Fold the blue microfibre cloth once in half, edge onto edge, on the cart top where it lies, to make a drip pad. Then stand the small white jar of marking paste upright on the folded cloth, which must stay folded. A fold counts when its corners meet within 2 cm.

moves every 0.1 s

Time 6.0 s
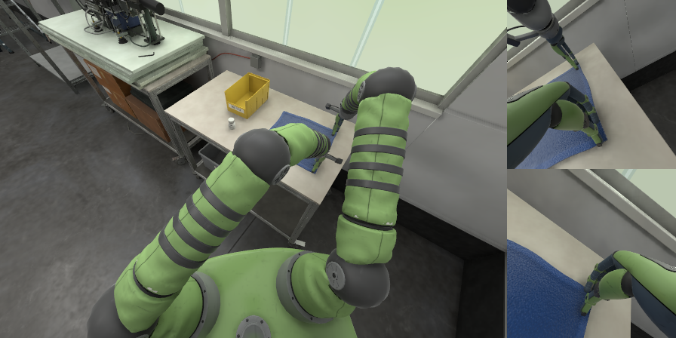C555 R609679439496600495552507585020t515523647i523558644m506558644e575562349 L573679382497600494448494415019t515477647i523443644m506442644e506566308

R496502492t500505500i500495500m500495500 L502503504t500495500i500505500m500505500
R496501492t500505500i500496500m500495500 L502502504t500495500i500505500m500505500
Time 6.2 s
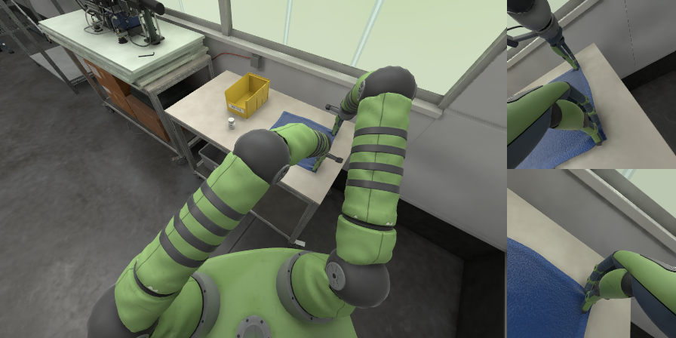C555 R609679439496600495552506585013t515526646i523554644m506555644e575561349 L574679383497600494448493415014t515476646i523447644m506446643e506567308

R496501493t500505500i500495500m500495500 L501502503t500495500i500504500m500505500
Rt500505499i500495500m500495500 L500503501t500495500i500504500m500505500
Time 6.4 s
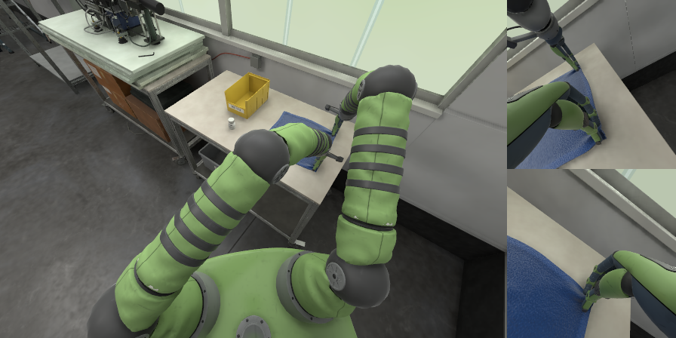C555 R608679438496600495552507585009t515528646i523552644m506552644e574560348 L574679384497600494448493415010t515474646i523449644m506449643e506568309

Ri500495500m500495500 Lt500495499i500504500m500504500
Rt501505500i500494500m500495500 Lt501500500i500504500m500505500
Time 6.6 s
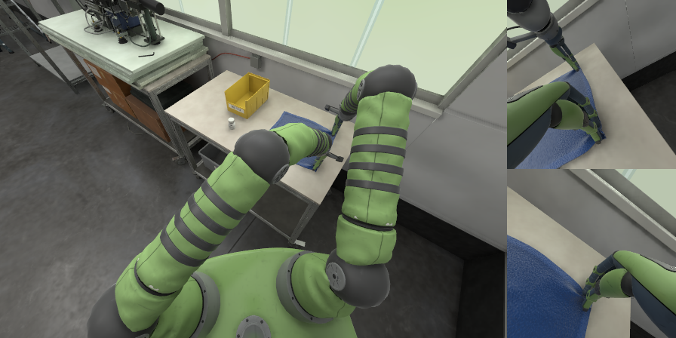C555 R608679437496600494552507585006t514530646i524552645m506549644e574560348 L575679384497600494448493415008t514473646i523450644m506451643e506568309

R499502498t501500500i499499499m500495500 Li500505500m500505500
Rm500494500 Li500500499m500505500
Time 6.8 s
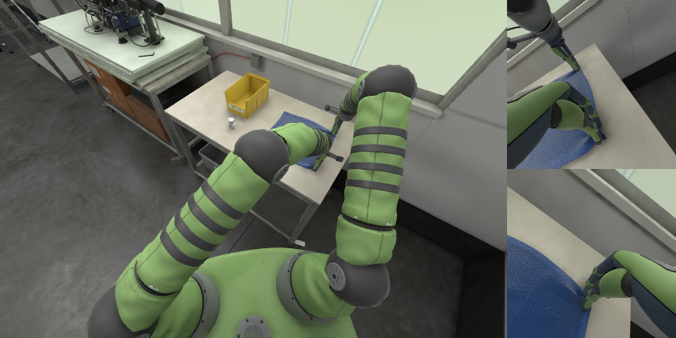C555 R608679437496600494552507585004t514529646i523549644m506547644e574560348 L575679384497600494448493415006t515475646i523453644m506455644e506568309

Rm500494499 Lm500505500
Rt501502500i500499500m500499499 Lt500491500i499506498m500502499
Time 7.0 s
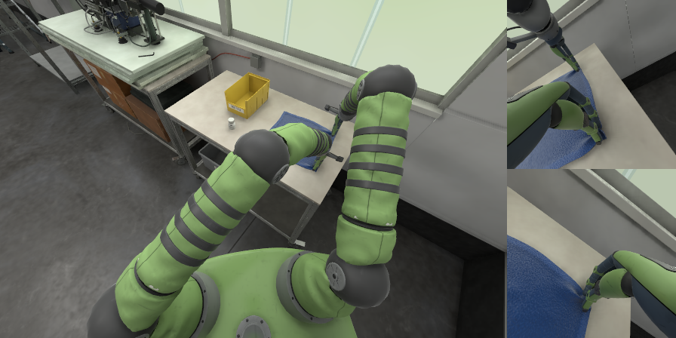C555 R608679437496600494552507585004t514528646i523550643m507545645e574560348 L575679384497600494448493415005t515474646i523452643m506457644e506568309

Rt501517499i498490496m499495496 Lt501476499i497515495m499505496
Rt503532496i497483492m499491494 Lt503461495i495521490m499509494
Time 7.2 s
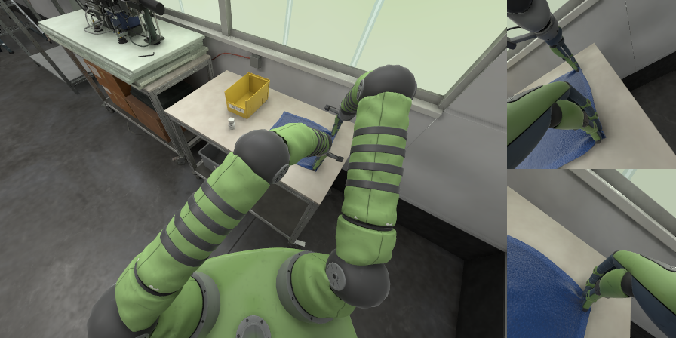C555 R608679437496600494552507585001t514530646i522546642m506545644e574560348 L575679384497600494448493415000t514472647i523457643m506456643e506568309

Rt504542492i496480489m499488493 Lt503459493i494520489m499512493
R500500498m499487493 L498502499
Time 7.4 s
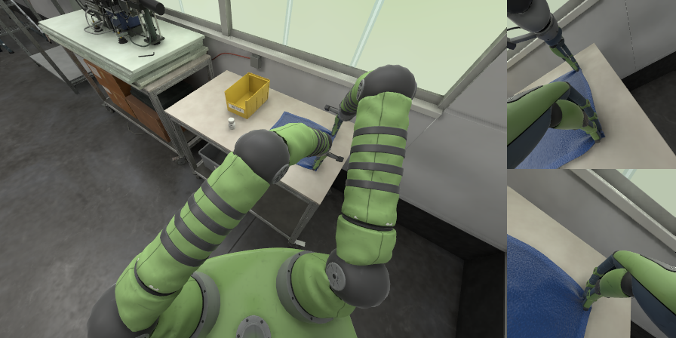C555 R608679437496600494552507585000t513531646i521546642m506545644e574560349 L575679384497600494448493415000t513471647i522457643m505456643e506568309

R498494499 L496495500
R496484501i498481490 L493484502t505460493
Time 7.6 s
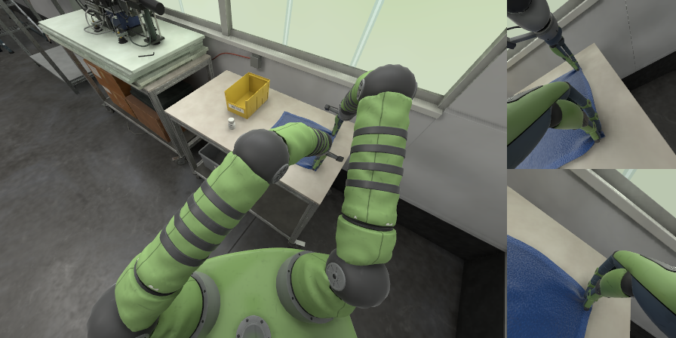C555 R607678437496600494552507585000t512531646i520546642m505545644e573560348 L574678384496600494448493415000t513470646i523459642m504456643e506568309

R490471504 L488470505t505460493
R484460508 L483459508
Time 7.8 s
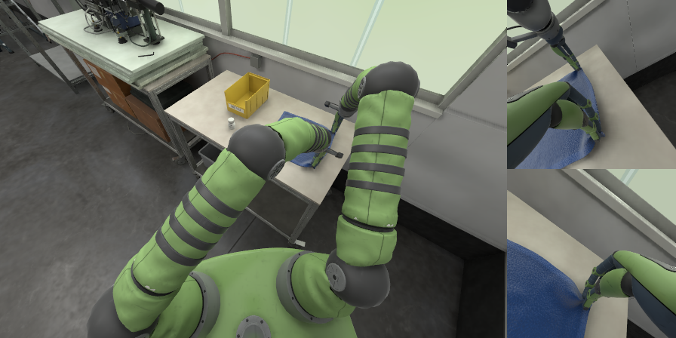C555 R606673438496600494552507585000t514532646i523544641m505545644e573558347 L572673385496600494448493415000t513470646i523459642m504456643e503565309

R476456512t504541492m500486493 L475454513m501513493
R469457517 L468455518
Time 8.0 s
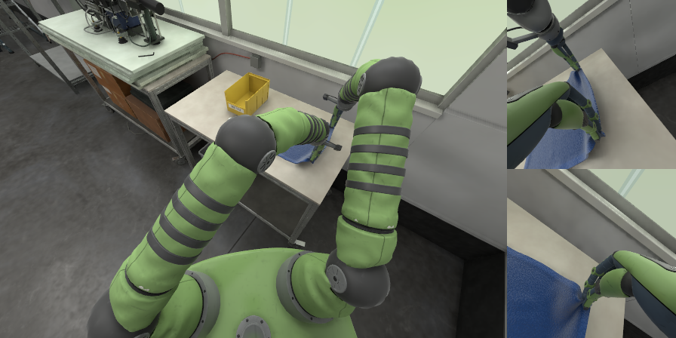C555 R602665441496600494552507585000t514532646i524543641m507546644e570555345 L568665388497600494448493415000t513470647i523459642m507456644e499560309

R462463521 L460461523
R457470524 L455469525
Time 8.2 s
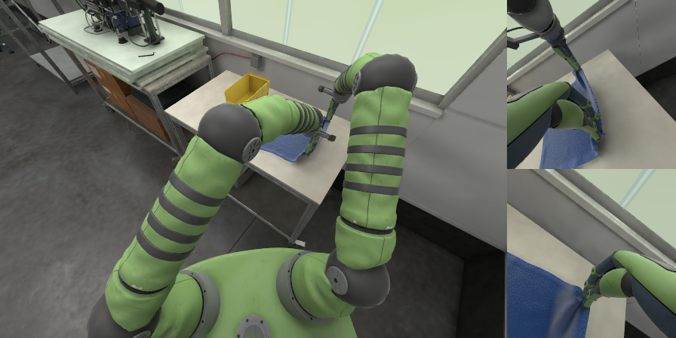C555 R595659445496600494552507585000t514532646i524543641m508546644e567553344 L561658392497600494448493415000t514470647i523459642m508456644e493556311

R453481526 L450481528t504460492i494518489
R451490527 L448491529500500501500
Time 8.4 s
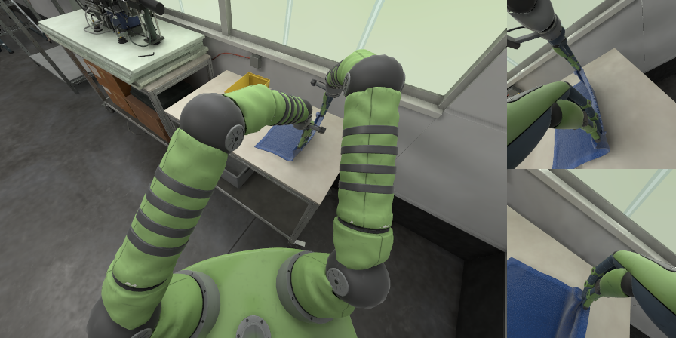C555 R587656450496600494552507585000t514532646i524543641m508546644e562554345 L552655397496600494448493415000t514470646i523459642m508456643e486553314

R450501528 L447502529
R451509527500500500500 L449510529i494518489
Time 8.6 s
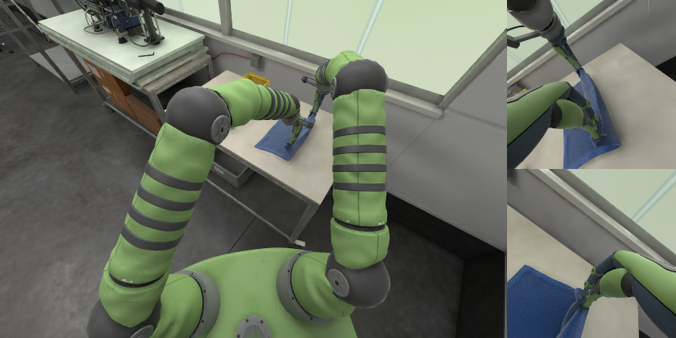C555 R578656455497600494552507585000t514532646i524543641m508546644e558557348 L543655402496600494448493415000t514470646i522461641m508456643e480553317

R455516525 L452517527m497514493
R459520522 L456522524t504459492
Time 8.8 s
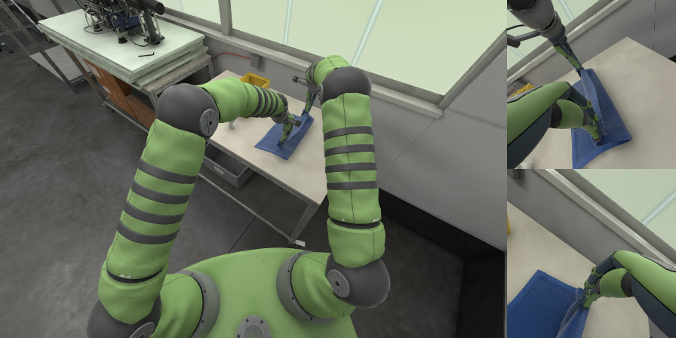C555 R570659459497600493552507585000t514532646i524543641m508546644e553562351 L534659407496600494448493415000t514469646i522462641m508456643e474554321

R466522518 L464524519i494516491m497515493
R472522515 L470523516
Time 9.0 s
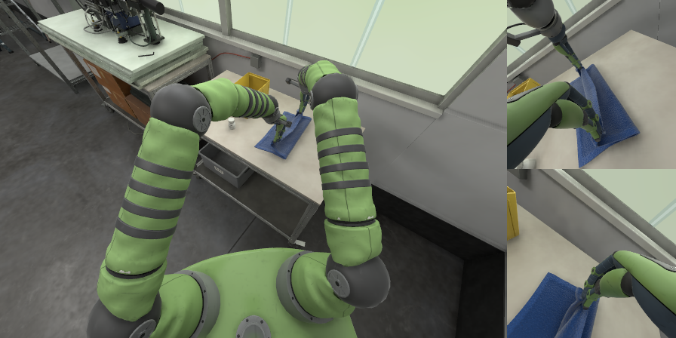C555 R564664462497600493552507585000t514532646i524543641m508546644e550568354 L528663411496600494448493415000t514469646i522462642m509456644e470556324

R479519511 L478520511
R485515507 L484515508
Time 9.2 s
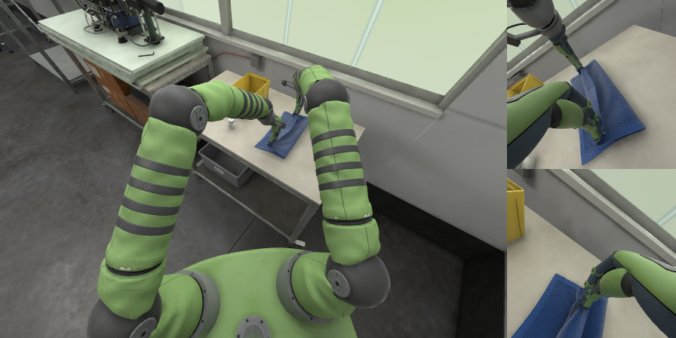C555 R561667464497600493552507585000t514532646i524543641m508546644e547572356 L524667413496600494448493415000t515469646i522462642m509456644e468558327

R492508503 L490509504i494517490
R496503501
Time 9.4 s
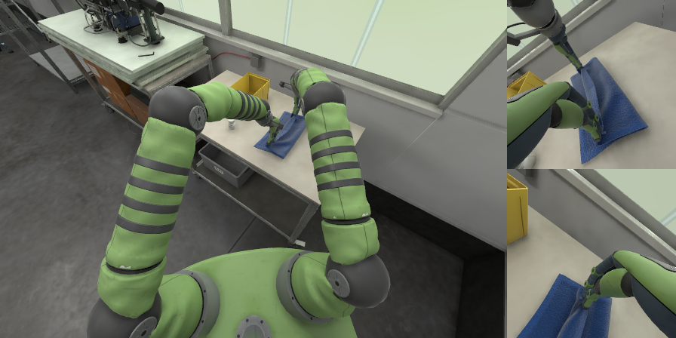C555 R560669465497600494552507585000t514532646i524543641m508546644e546575357 L523669414496600494448493415000t515469646i522462642m509456644e467560328

hold
Li494517489
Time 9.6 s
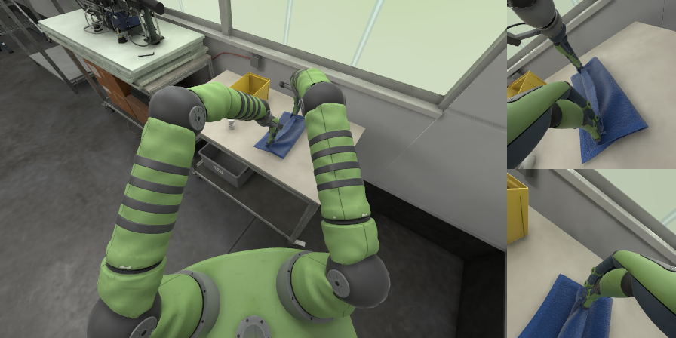C555 R559669465496600494552507585000t514532646i524543641m508546644e546575357 L523669414496600494448493415000t515469646i522462642m509456644e466560328

hold
hold
R499497499 L494498502
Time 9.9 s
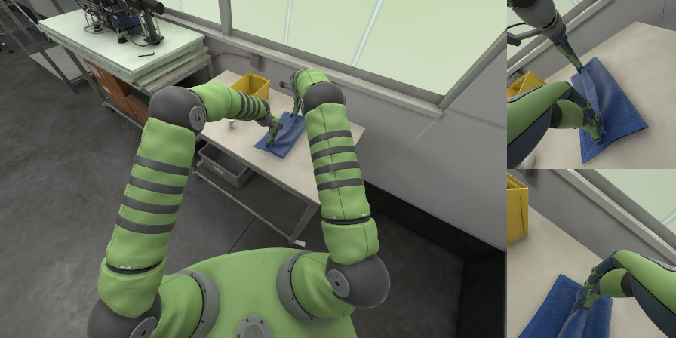C555 R559669465496600494552507585000t514532646i524543641m508546644e546575357 L523669414496600494448493415000t515469646i522462642m509456644e466560328

R499495500 L486497507500500499500
R498494500 L484497508
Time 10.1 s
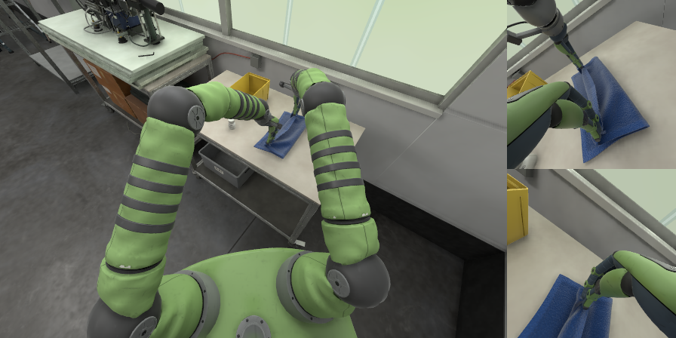C555 R559669466496600494552507585000t514532646i524543641m508546644e546575357 L521668415496600494448493415000t515469646i522462642m509456644e465560329

L489498505
hold
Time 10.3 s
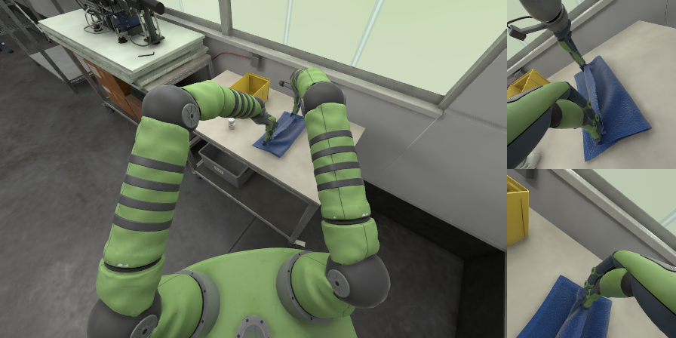C555 R559668466496600494552507585000t514532646i524543641m508546644e546575357 L519668416497600494448493415000t515469646i522462642m509456644e463560330

hold
R500499499
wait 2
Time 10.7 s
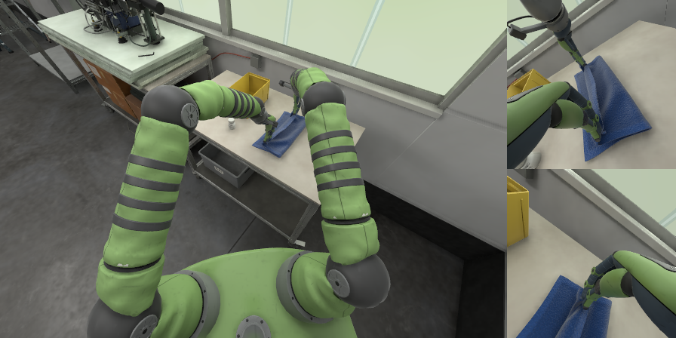C555 R559668466496600494552507585000t514532646i524543641m508546644e546575357 L519668416496600494448493415000t515469646i522462642m509456644e462560330

hold
hold
R499498499t504539492i494485492m497487493 Lt503461493i494515490m497514493
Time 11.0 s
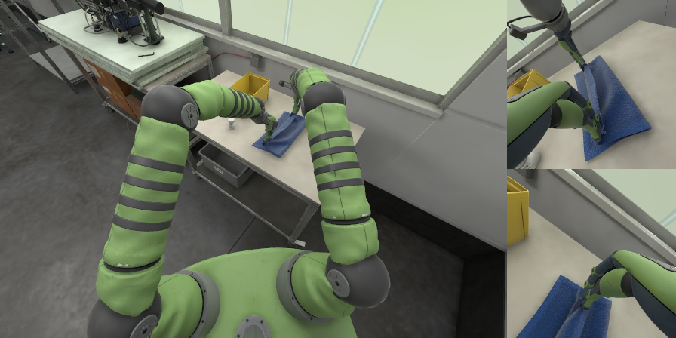C555 R559668466496600494552507585000t514532646i524543641m508546644e546575357 L519668416496600494448493415000t515469646i522462642m509456644e462560330

Rt502518499i498500498m498501497 L500498499t502481499i499499497m498500498
R499497499t501487502i500521503m499519500 L500497499t500512501i503475503m499479501
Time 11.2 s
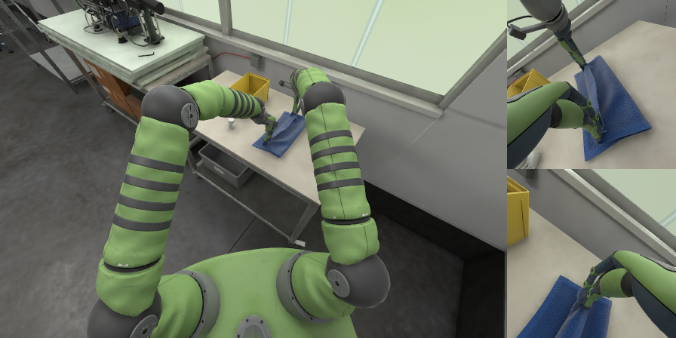C555 R559668466496600494552507585000t513535646i525545641m506550644e546575357 L519668416496600494448493415000t516468647i523458642m509452644e462560330

R500495498t501469499i499536504m500531500 L499495499t499529499i502465503m498468501
R501488497501499500500t501463497i500531502m500527500 L496489500501500499500t499535498i500468502m498476500
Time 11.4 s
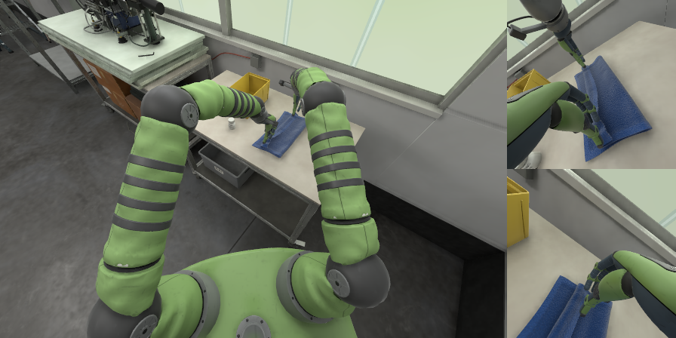C555 R559667466496600494552507585043t515512647i524570644m506571644e546575357 L519667416496600494448493415042t515488647i525432645m508430645e462560330

R503480495501498500500t500480497i498518500 L491482502503499499500t500520498i498481499m498483499
R506470490501497500500 L481476508505498497500t500506499m499493500
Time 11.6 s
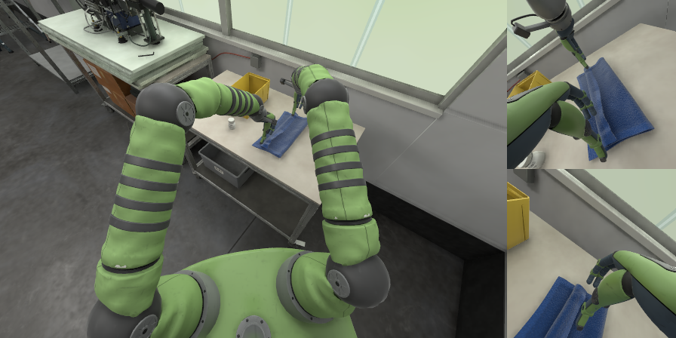C555 R560664465496600495551507586063t515501645i523580644m506580644e547572356 L517664417497600496449495414063t515499645i523421644m506421644e461559329

R511463483501497499500 L470474514507498497500
R518458475502496499500 L458477521508497496500m500499500
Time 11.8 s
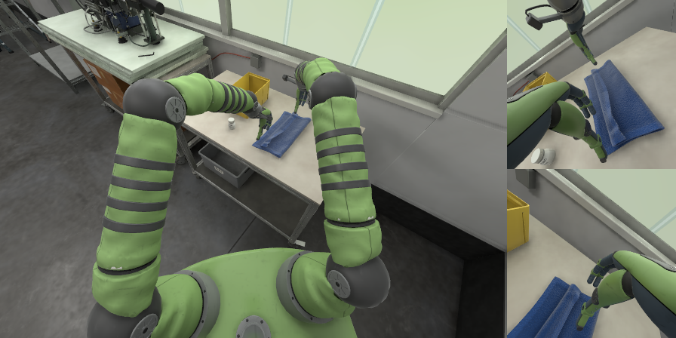C555 R562657462497600495549506587064t515501645i523580644m506580644e548567353 L512660420500600500450500414065t515500645i523420644m506420644e457556328

R523457469502496499500 L450481525509497495500
R528460463502495499500 L446488527510496495500
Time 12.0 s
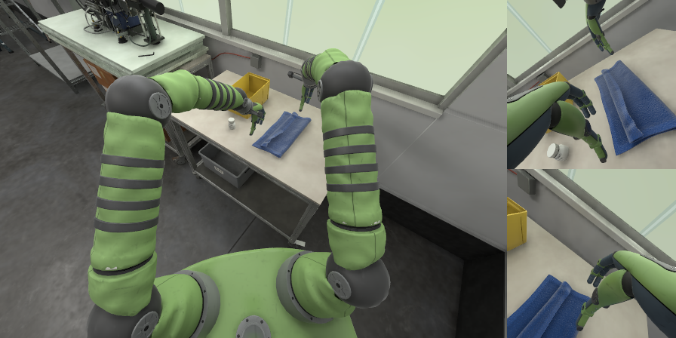C555 R567650457498600497547504588064t515501645i523580644m506580644e551558348 L503657426503600506452506413065t515500645i523420644m506419644e451554328

R529464461501495499500 L444494528510496495500
R532467458501495499500 L444499528510496495500
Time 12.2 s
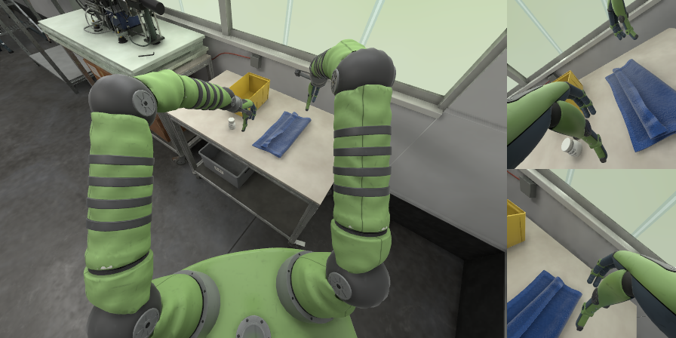C555 R572643450498600498544503590064t515501645i523580644m506580644e554550341 L493656431505599512454513412065t515500645i523420644m506419644e444554328

R533469458501495499500 L444503528510497495500
R532473459502495499500 L449506526509497495500
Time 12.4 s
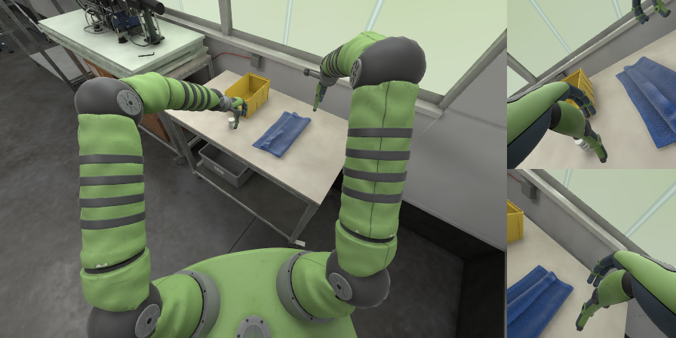C555 R578638443499600499541501591064t515501645i523580644m506580644e559542335 L484656437508598518456520412065t515500645i523420644m506419644e436556330

R528477463502496499500 L454509523508497495500
R523482470501497499500 L464510518507497496500
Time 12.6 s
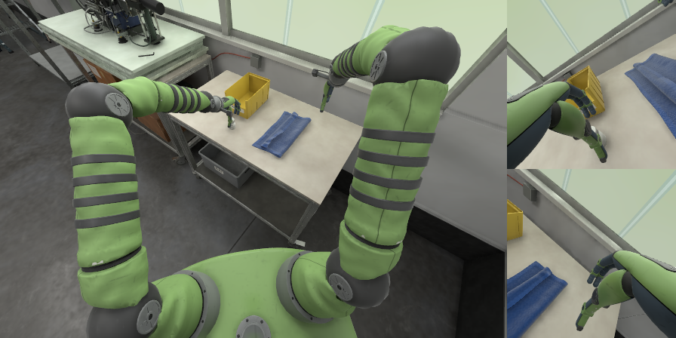C555 R583634436500600500539500592064t515501645i523580644m506580644e563537328 L476658441510597523459525412065t515500645i523420644m506419644e428560332

R517487477500498500500 L474510513506498497500
R510492487 L486507507
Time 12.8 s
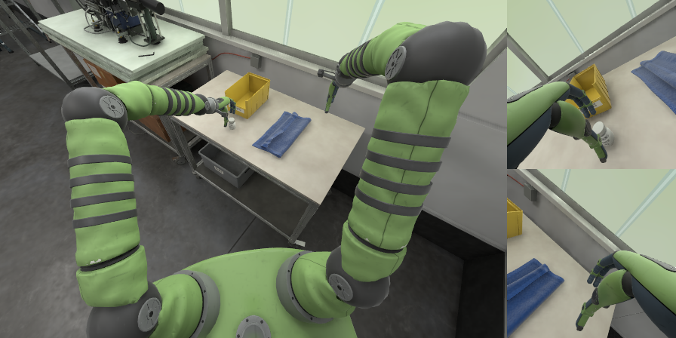C555 R586632433500600500538500593064t515501645i523580644m506580644e566534324 L472660444512596526460528413065t515500645i523420644m506419644e424563333

R505496493500499500500
hold
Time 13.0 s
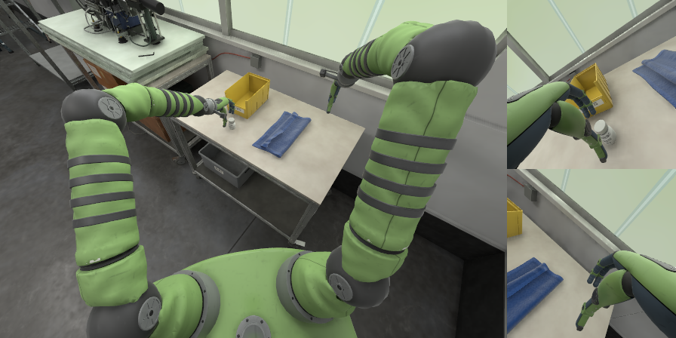C555 R587632432500600500537500593064t515501645i523580644m506580644e568533322 L471661444512596527460529413065t515500645i523420644m506419644e422564333

hold
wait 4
L501499499
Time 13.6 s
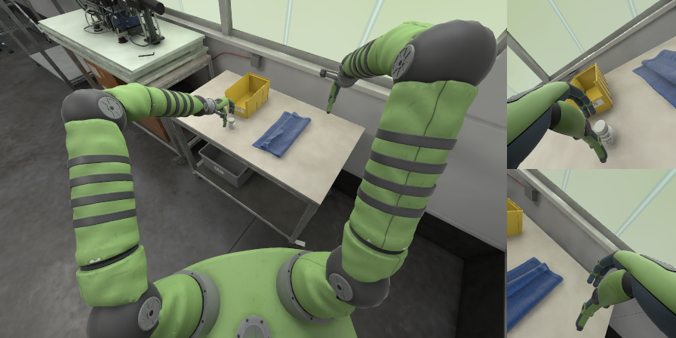C555 R587632432500600500537500593064t515501645i523580644m506580644e568533322 L471661444512596527460529413065t515500645i523420644m506419644e422564333

hold
hold
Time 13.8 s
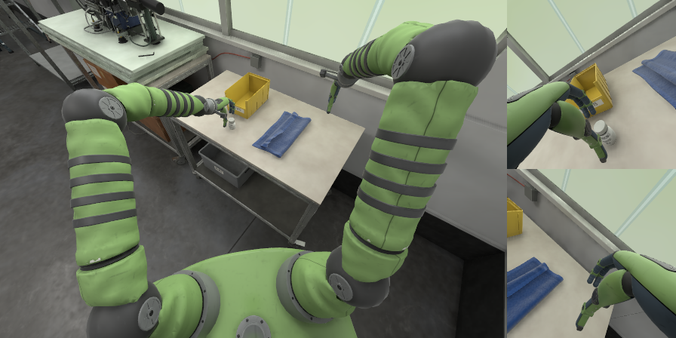C555 R587632432500600500537500593064t515501645i523580644m506580644e568533322 L471661444512596527460529413065t515500645i523420644m506419644e422564333

hold
R495503504500501500500t500503500i500497500m500497500 L508496495499500500500t500498500i500503500m500503500
R490509509499502500500t500509501i500492500m500492500 L518493491497501501500t500492501i500508500m500509500
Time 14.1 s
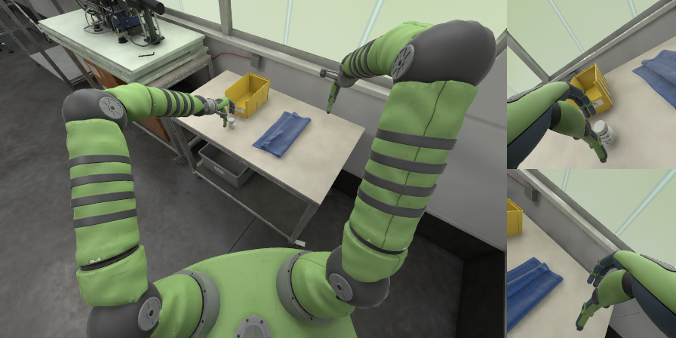C555 R587632432500600500537500593062t515502645i523580644m506580644e568533323 L471661444512596526460529413064t515499645i523420644m506420644e423564333

R484517514499502500500t500512501i500488500m500488500 L532492485496502502500t500488501i500512500m500512500
R482522517499503501500t500512501i500488500m500488500 L539496482494502503500t500488501i500512500m500512500
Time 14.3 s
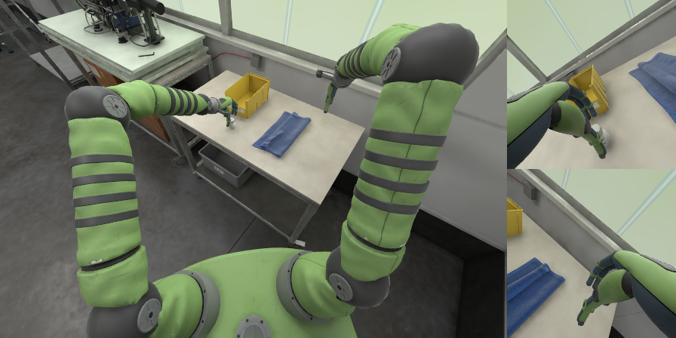C555 R584635435500600499539501592047t515510646i523572644m506572644e565535326 L476659442511596524459526413049t515492646i523428644m506428644e427562332

R481527519499503501500t500512500i500488500m500488500 L545499479494502504500t500488501i500512500m500512500
R480529520499504501500t500512500i500488500m500488500 L548501479493502504500t500488500i500512500m500512500
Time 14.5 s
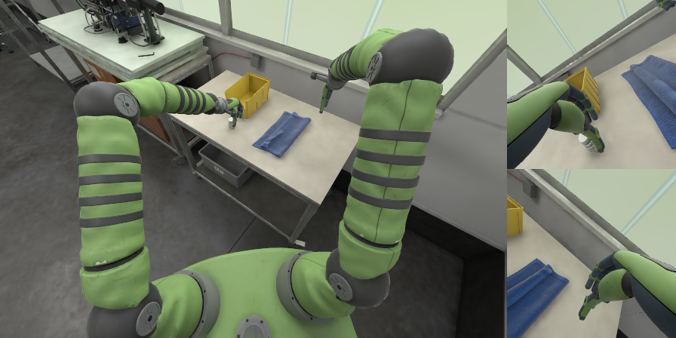C555 R581640438499600499540502592032t515518647i523565644m506564644e562539330 L484659438510598520458522412034t515485647i523436644m506436644e434559332

R479530520499504500500t500503500i500495500m500496500 L549503478493503504500t500488500i500511500m500511500
R479530519499504500500t500510500i500494498m500497499 L549505478493503504500t500495500i500506500m500506500
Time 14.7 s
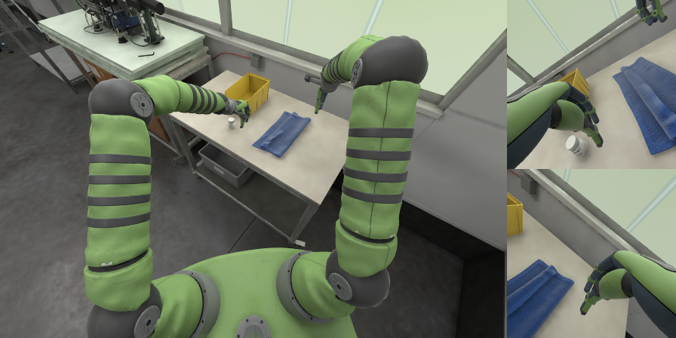C555 R577645442499600498543503590020t515523647i523558644m506558644e558543335 L493660434507598516456517412018t515477647i523443644m506443644e442558331

R480531519499503500500t500502500i500497500m500498500 L549507478493503504500t500495500i500503500m500503500
R481532519499503501500t500504499i500496500m500495500 L549509478493502504500t500497500i500502499m500501499
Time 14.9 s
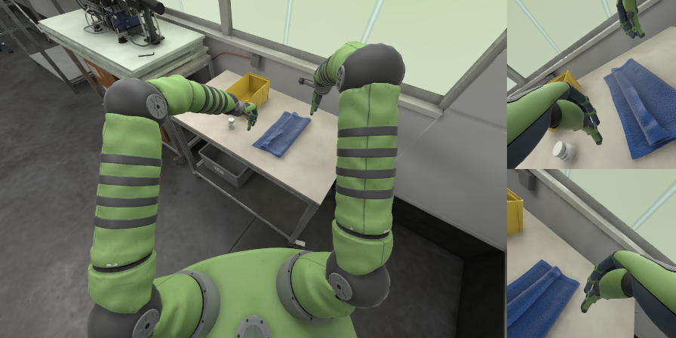C555 R574651445498600497545504589014t515528647i523556643m506558643e555548340 L501661430505599511454512412014t515474647i523446644m506446644e449557330

R481532518499503501500t500501500 L548511479493502504500t500491500i499506498m500503499
R482533517499504501500t500514499i499494497m500497498 L548513479493502503500t500500499i500501500m500501500
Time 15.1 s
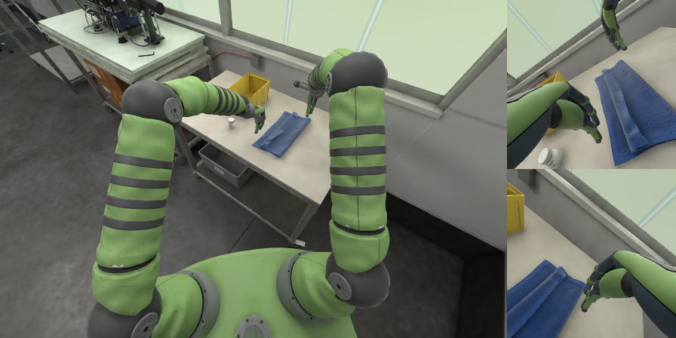C555 R570657449498600496546505589011t515528646i523554643m506555643e552553344 L510663426503600507452507412008t515471647i523448643m506447643e457558330

R482534516499504500500t499500500i500499500m500499500 L546516479493503503500t500496500i499502500m500502500
R483534516500504500500t500497500 L545518480493503503500t500502500i500497501m500499500
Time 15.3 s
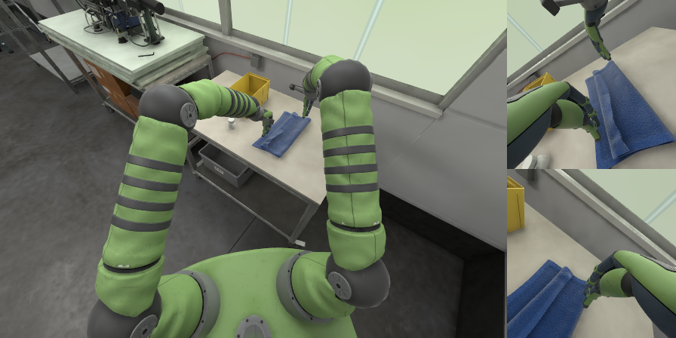C555 R567663452497600495548506587003t515535646i522551642m506553642e549559348 L518666422501600502451502413007t515470646i523449643m506448644e463560330

R485531513500503500500 L539520482494502503500
R489528510500503501500 L532521485495502503500
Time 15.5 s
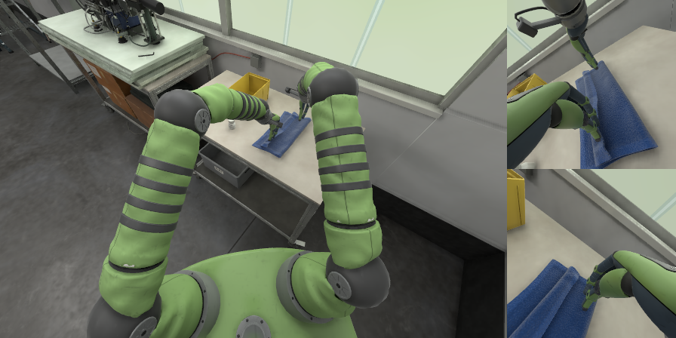C555 R564669455497600495550506586009t515530646i523553643m506554643e546564351 L526670419499600498449498414008t515470646i523447644m506447643e469563330

R493521506t500499500 L521519489496501502500
R496515503500501500500 L513515493
